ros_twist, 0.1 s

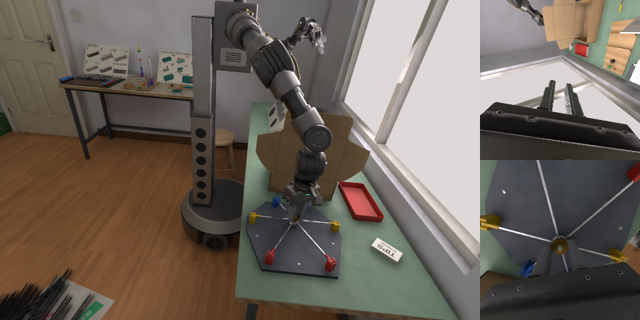R 320 -720 825, -1 0 -100, -88 -48 1, 31. L 496 99 1254, 13 -93 -34, 33 37 -87, 20. Base. Camera 121 -1331 1395, -1 85 -52, 100 5 7

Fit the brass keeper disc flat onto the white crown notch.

right_twist: {linear: {x: 0.002, y: 0.002, z: -0.015}, angular: {x: 0.00, y: 0.00, z: 0.00}}
right_gripper: {position: 0.000}
left_twist: {linear: {x: 0.000, y: 0.000, z: 0.000}, angular: {x: 0.00, y: 0.00, z: 0.00}}
left_gripper: {position: 0.020}
cmd_vel: {linear: {x: 0.000, y: 0.000}, angular: {z: 0.00}}
